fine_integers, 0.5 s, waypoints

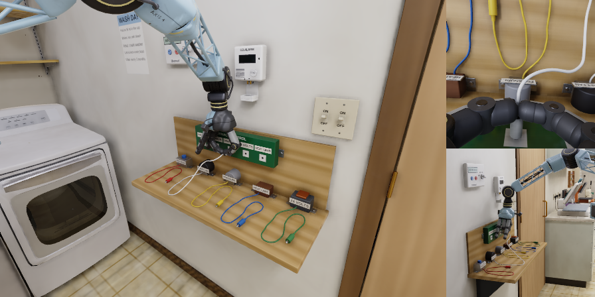R 747 431 154, 5 5 -100, -70 71 0, 0, tips 0 -14 159, 30 105 172, 0 7 161, -30 101 174. Camera 642 -365 504, 12 92 -38, 99 -15 -4
74711,43115,15445,-11658,28491,440,0,0,-1423,15887,3034,10496,17226,0,663,16121,-3034,10142,17430

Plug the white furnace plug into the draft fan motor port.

75296,43763,15694,-11986,27749,768,0,0,-499,15301,3034,10764,17043,0,-753,15197,-3034,10823,16978
